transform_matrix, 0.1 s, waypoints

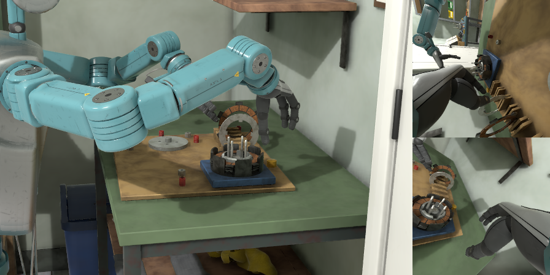R 585 -437 157, 15 7 -99, 88 44 17, 70, tips 15 4 124, 21 89 125, 4 89 125. L 587 -136 113, 61 -17 -77, 27 96 0, 0, tips 15 -36 124, 16 -59 126, 6 -43 74. Base. Camera -154 -1614 561, 42 86 -29, 90 -44 1
right matrix: -0.444 0.883 0.153 0.585 0.896 0.438 0.072 -0.437 -0.003 0.169 -0.986 0.157; gripper: 0.070; thumb: 0.015 0.004 0.124; index: 0.021 0.089 0.125; middle: 0.004 0.089 0.125
left matrix: -0.744 0.266 0.613 0.587 0.206 0.964 -0.167 -0.136 -0.635 0.002 -0.773 0.113; gripper: 0.000; thumb: 0.015 -0.036 0.124; index: 0.016 -0.059 0.126; middle: 0.006 -0.043 0.074
base: 0.000 0.000 0.000

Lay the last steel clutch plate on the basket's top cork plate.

right matrix: -0.444 0.883 0.153 0.584 0.896 0.438 0.072 -0.437 -0.003 0.169 -0.986 0.157; gripper: 0.071
left matrix: -0.777 0.260 0.573 0.609 0.210 0.966 -0.153 -0.142 -0.593 0.002 -0.805 0.098; gripper: 0.003; thumb: 0.015 -0.033 0.124
